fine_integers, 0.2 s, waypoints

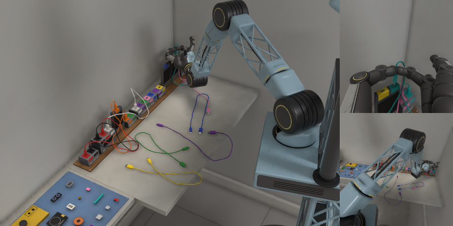R 707 -687 1018, 61 -79 9, -79 -61 4, 0, tips 0 -11 159, 30 95 176, 0 8 161, -30 95 175. Base. Camera 116 1435 2290, 22 -76 -61, -96 -27 -2
70662,-68675,101792,15891,-7473,17105,0,0,-1111,15868,3034,9538,17575,0,783,16109,-3034,9498,17543,0,0,0

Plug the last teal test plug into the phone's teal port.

70832,-68820,101558,15895,-7470,17103,31,0,1086,14168,3034,9499,17592,0,-2616,13303,-3034,9477,17551,5,-1,0
